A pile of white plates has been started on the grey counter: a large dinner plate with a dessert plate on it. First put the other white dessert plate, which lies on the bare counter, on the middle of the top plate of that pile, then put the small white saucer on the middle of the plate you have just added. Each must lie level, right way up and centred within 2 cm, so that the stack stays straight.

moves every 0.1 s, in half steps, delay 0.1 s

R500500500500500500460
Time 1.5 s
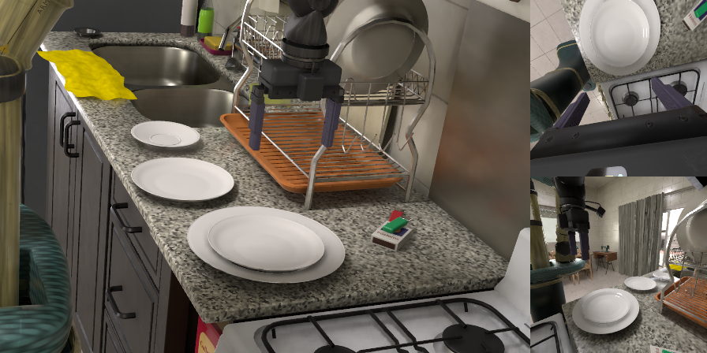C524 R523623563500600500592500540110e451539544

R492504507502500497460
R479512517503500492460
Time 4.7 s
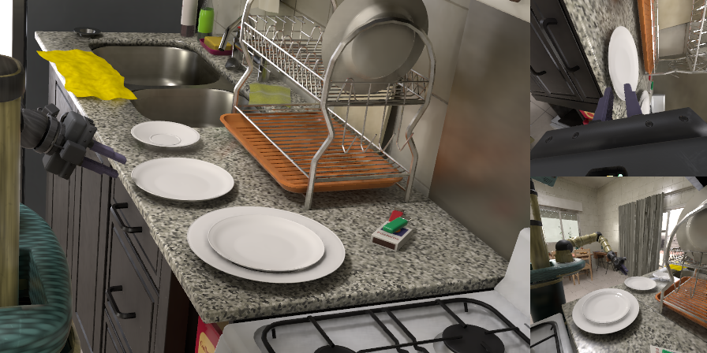C524 R450671631584545532542411516020e339602590

R502500501
R502502501
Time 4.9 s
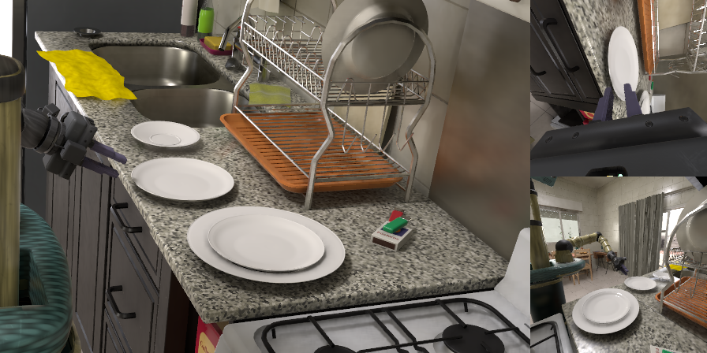C524 R451671631583545532542411516020e339602590

R510510503
R520520507
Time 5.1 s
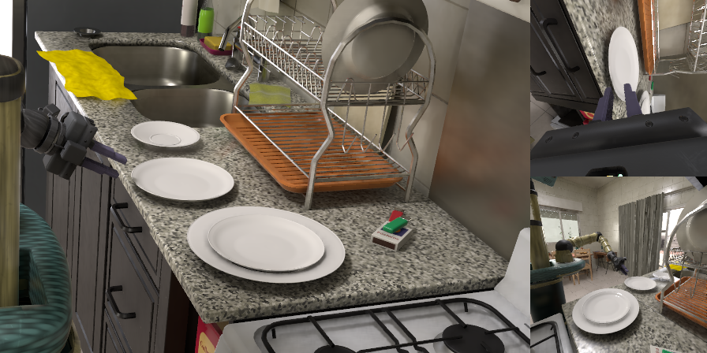C524 R451672632583545532542411516020e339602590

R524526511
R526524512
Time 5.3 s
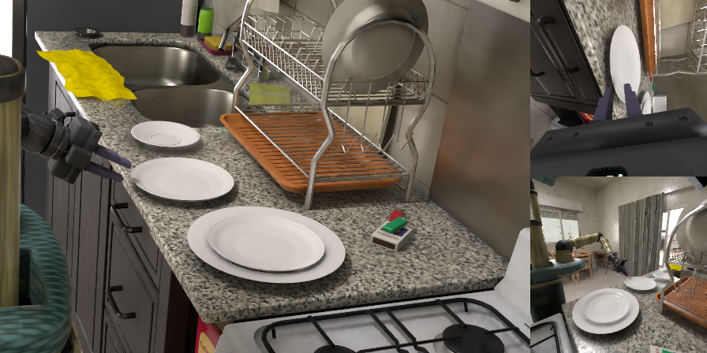C524 R453674633583545532542411516020e341604593

R526518512
R524512511
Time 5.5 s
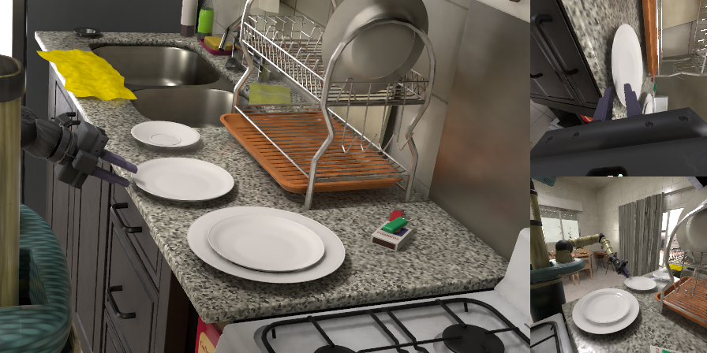C524 R456677634583545532542411516020e344606596

R521506509
R518502506
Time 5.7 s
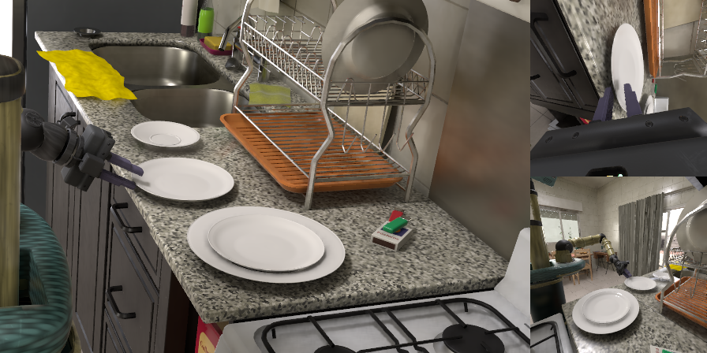C524 R459678635583545532542411517020e347607598

R515500504
R510500503
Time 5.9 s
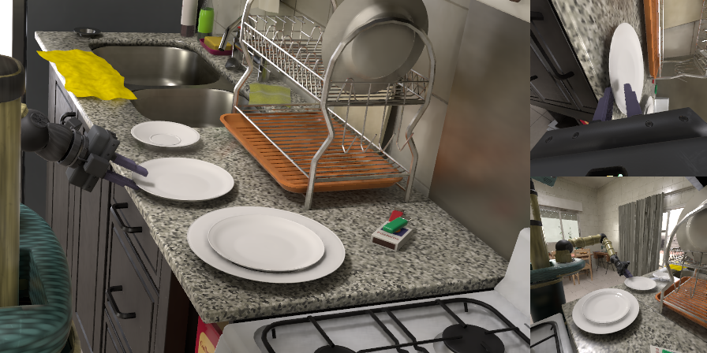C524 R460678636583545532542411516020e349607600

R506498502
R502498501
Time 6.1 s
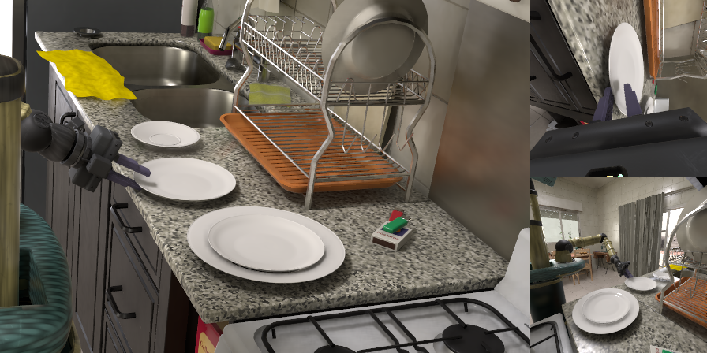C524 R461678636583545532542411516020e350607601

hold
hold
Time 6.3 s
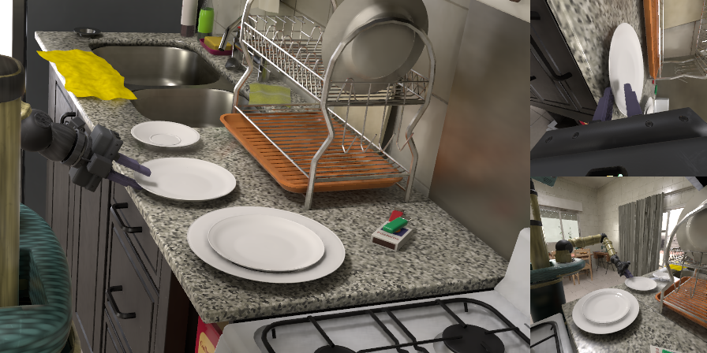C524 R462678636583545532542411516020e351607601

R500500500500500500479
hold
